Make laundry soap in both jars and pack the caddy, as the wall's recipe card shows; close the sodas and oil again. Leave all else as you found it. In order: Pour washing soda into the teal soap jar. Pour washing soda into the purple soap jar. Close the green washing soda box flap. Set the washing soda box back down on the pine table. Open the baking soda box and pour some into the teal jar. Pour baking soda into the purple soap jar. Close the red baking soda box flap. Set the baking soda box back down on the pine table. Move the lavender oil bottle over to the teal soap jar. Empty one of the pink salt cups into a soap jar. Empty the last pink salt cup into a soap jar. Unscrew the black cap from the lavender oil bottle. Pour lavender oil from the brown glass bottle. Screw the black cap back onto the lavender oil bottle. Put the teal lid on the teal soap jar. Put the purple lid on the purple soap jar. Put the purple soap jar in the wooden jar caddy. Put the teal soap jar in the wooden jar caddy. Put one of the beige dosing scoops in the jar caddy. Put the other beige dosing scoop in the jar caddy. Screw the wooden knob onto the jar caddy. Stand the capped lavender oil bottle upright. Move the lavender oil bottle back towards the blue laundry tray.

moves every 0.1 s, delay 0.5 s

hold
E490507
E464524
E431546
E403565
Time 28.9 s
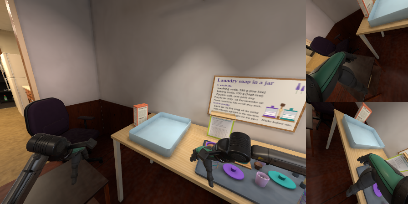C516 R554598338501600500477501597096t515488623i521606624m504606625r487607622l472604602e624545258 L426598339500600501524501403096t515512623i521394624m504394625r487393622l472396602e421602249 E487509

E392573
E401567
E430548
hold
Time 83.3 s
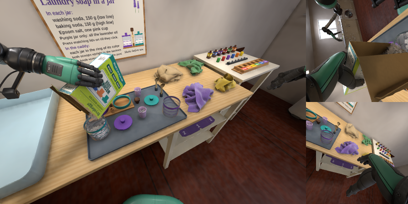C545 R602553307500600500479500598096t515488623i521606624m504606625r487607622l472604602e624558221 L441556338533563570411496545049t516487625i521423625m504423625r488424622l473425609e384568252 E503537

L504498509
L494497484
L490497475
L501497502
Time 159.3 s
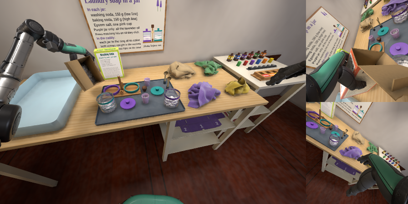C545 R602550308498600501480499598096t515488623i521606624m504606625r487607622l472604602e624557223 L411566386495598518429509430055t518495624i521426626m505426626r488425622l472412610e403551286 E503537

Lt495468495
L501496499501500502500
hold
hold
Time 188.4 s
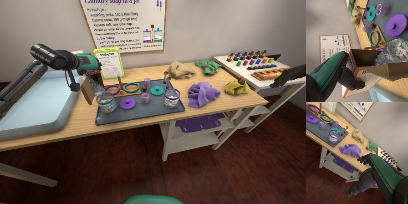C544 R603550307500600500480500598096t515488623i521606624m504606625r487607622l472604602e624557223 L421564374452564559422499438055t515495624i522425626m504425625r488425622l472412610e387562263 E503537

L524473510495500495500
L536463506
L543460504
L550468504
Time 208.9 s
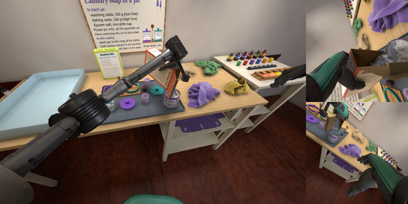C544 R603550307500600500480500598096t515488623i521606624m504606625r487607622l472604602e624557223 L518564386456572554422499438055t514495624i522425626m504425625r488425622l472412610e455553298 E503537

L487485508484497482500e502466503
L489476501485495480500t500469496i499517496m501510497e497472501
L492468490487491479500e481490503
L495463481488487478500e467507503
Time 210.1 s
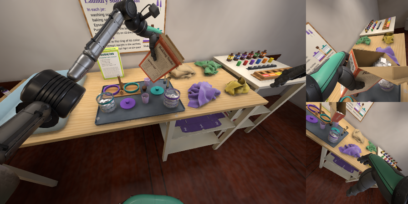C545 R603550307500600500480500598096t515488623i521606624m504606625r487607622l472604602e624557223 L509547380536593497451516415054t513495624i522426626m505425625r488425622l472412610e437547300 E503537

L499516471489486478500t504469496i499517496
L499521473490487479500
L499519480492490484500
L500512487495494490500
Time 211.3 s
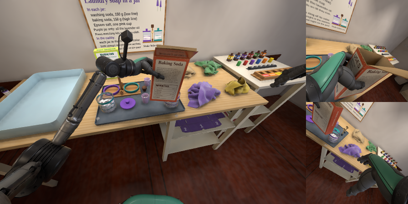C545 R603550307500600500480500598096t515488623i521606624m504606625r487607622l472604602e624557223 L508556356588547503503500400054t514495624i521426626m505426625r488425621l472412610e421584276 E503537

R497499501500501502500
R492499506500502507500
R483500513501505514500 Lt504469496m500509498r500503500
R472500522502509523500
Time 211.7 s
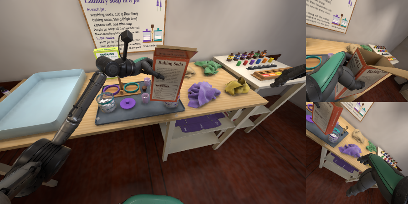C545 R603550307500600500480500598096t515488623i521606624m504606625r487607622l472604602e624557223 L508556356588547503503500400054t514495624i521426626m505426625r488425621l472412610e421584276 E503537

R463500528502511530500
R459501532502513534500
R457502533502514536500
R456502533503514536500
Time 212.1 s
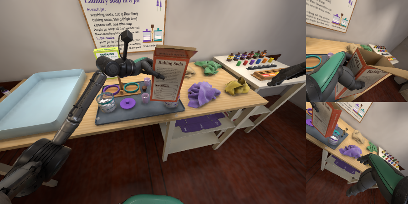C544 R598550310489599501484497599096t515488623i521606624m504606625r487607622l472604602e624557224 L508556356588547503503500400054t514495624i521426626m505426625r488425621l472412610e421584277 E503537

R455503532503514536500
R455504532503514536500
R455504532503514536500
R455504531503514535500
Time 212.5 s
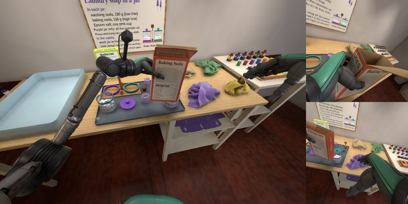C545 R580550324445583509505492600096t515488623i521606624m504606625r487607622l472604602e623560227 L508556356588547503503500400054t514495624i521426626m504426625r488425622l472412610e421583276 E503537

R459503527502512530500
R469501519502508522500
R481500511502505514500
R492500504501503507500
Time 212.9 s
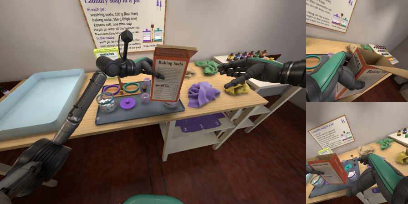C545 R560551339414544526528497596096t515488623i521606624m504606625r487607622l472604602e616573232 L508556356588547503503500400054t514495624i521426626m504426625r488425622l472412610e421583277 E503537

Lt505469496r500504500
R500500499
hold
hold
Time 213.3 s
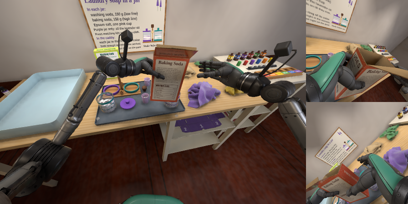C545 R546550348409513538539507592096t515488623i521606624m504606625r487607622l472604602e604586237 L508556356588547503503500400054t514495624i521426626m504426625r488425622l472412610e421583276 E503537

hold
hold
hold
R493498500
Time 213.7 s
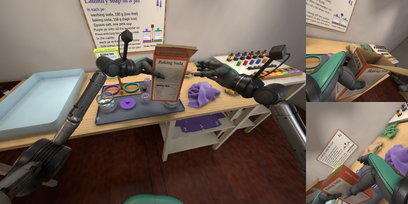C545 R546550349409511539540507591096t515488623i521606624m504606625r487607622l472604602e602587237 L508556356588547503503500400054t516495624i521426626m504426625r487426622l472412610e421583277 E503537

R484497501499500499500 Lt502468496m500508499r500504499
R476496501
R472495501499499499500
R474492501
R480488501499500500500
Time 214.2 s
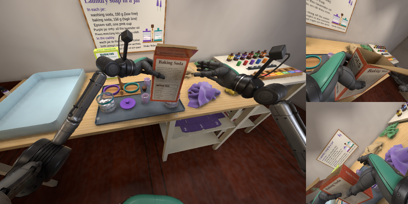C545 R545550349409511540540507591096t515488623i521606624m504606625r487607622l472604602e602588238 L508556356588547503503500400054t516495624i521426626m504426625r487426622l472412610e421584277 E503537

R490483501
R498479502
R502478504
R502478506
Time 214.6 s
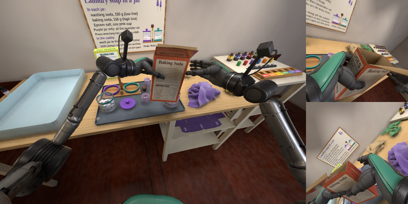C545 R535549349409513538540508591096t515488623i521606624m504606625r487607622l472604602e597590244 L508556356588547503503500400054t515495624i521426626m504426625r487426622l472412610e421584276 E503537

R501480510
R501482514
R501485517
R500489519
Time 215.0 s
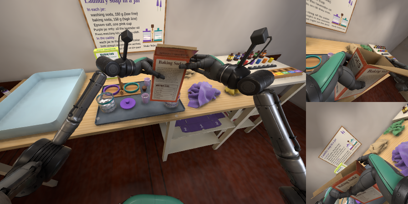C545 R531541350409513539540509591096t515488623i521606624m504606625r487607622l472604602e595588251 L508556356588547503503500400054t515495624i521426626m504426625r487426622l472412610e421583277 E503537

R500493520
R500497520
R500501519500500500500
R500504518 Lt501469496
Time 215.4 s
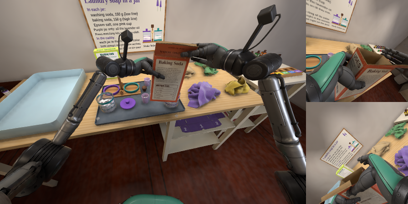C545 R532533356409513539540509591096t515488623i521606624m504606625r487607622l472604602e594583260 L508556356588547503503500400054t515495624i521425626m504426625r487426622l472412610e421584276 E503537

R499507515
R498509513
R499509510
R499510508
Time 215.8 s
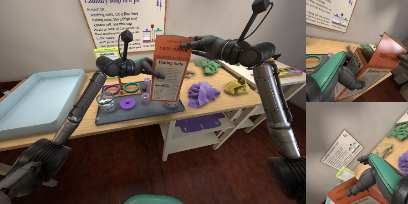C545 R532531365409513538539509591096t515488623i521606624m504606625r487607622l472604602e591580266 L508556356588547503503500400054t515495624i521425626m504426625r487426622l472412610e421584276 E503537

R499510505
R499510503
R499509502
R499507501
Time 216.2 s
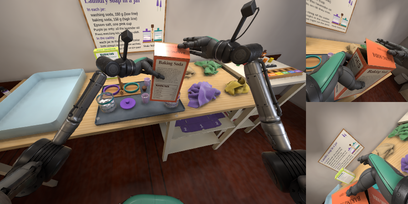C545 R532534371408513538539509591096t515488623i521606624m504606625r487607622l472604602e589580268 L508556356588547503503500400054t514495624i521426626m504425625r487426622l472412610e421584276 E503537

R500500500e503497500
R502492500 L500498499
R508485501t498500500 Lt504469496
R516484501
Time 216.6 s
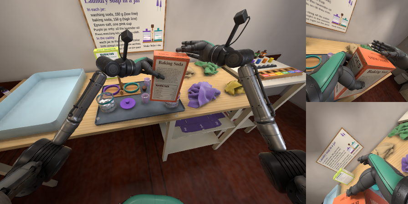C545 R531539374409513538540509591096t515488623i521606624m504606625r487607622l472604602e588581267 L508556356588547503503500400054t513495624i521426626m504425625r487426622l472412610e421584276 E503537

R528488501
R537493500
R534496500
R525498499
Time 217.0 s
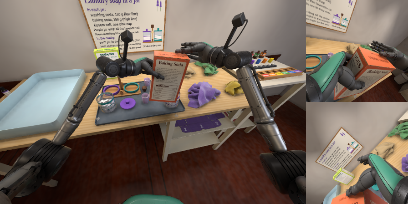C544 R532538374409513538540509591096t515488623i521606624m504606625r487607622l472604602e589579268 L508556356588547503503500400054t513495624i521426626m504425625r487426622l472412610e421584276 E503537

R513499499
hold
hold
hold
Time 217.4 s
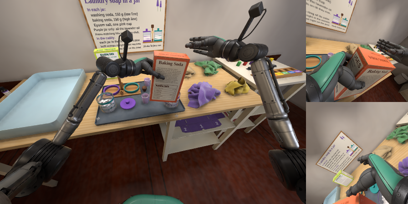C544 R545534375409513539540509591096t515488623i521606624m504606625r487607622l472604602e595576266 L508556356588547503503500400054t514495624i521426626m504425625r487426622l472412610e421584276 E503537

R505500493500498495500 L500492499
R513502484500496490500 L500484499
R523504472500493483500 L500473499
R530506462499490476500 L500467500
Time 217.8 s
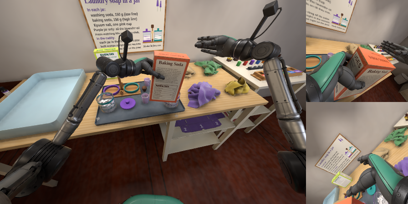C544 R549534375409513538540509591096t515488623i521606624m504606625r487607622l472604602e596576265 L508556356588547503503500400054t514495624i521426626m504425625r487426622l472412610e421584276 E503537

R535506456499489472500 L500470500
R536507454499488470500 L500479499
R535508454498488470500t501500500 L499489499
R534508454498488470500
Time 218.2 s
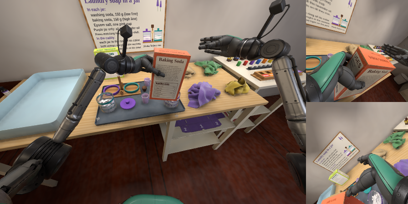C545 R555536368409526533535504593096t515488623i521606624m504606625r487607622l472604602e603573261 L508550356588547503503499400054t514495624i521426626m504425625r487426622l472412610e422581279 E503537

R534509454498487470500
R535509453498487470500
R535509453498488470500
R533510453499488470500
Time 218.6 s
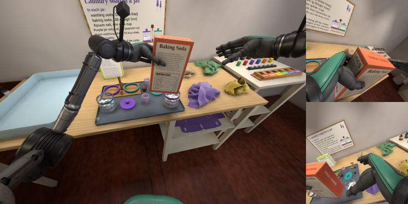C544 R570540348425563519520494598096t515488623i521606624m504606625r487607622l472604602e616564249 L508541356588547503503500400054t514495624i521426626m504425625r487426622l472412610e423577283 E503537

R532511454498488471500
R530510458498489473500
R523508468498491479500
R516505478498494486500
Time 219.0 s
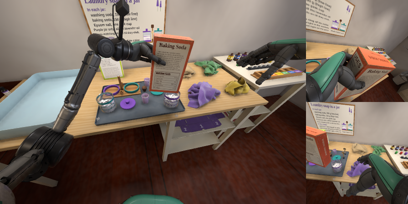C544 R586545328457590506499493600096t516488623i521606624m504606625r487607622l472604602e624555235 L508541356588547503503500400054t514495624i521426626m504425625r487426622l472412610e423577283 E503537

R508502489499497492500 L500499500
R502501496
hold
hold
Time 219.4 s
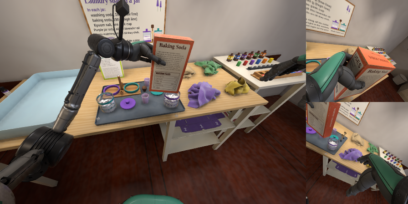C544 R600550311493600501482498598096t516488623i521606624m504606625r487607622l472604602e623560227 L508541356588547503503500400054t514495624i521425626m504425625r487426622l472412610e423577283 E503537

hold
B503504506
B508510515
R498499501 B514517526
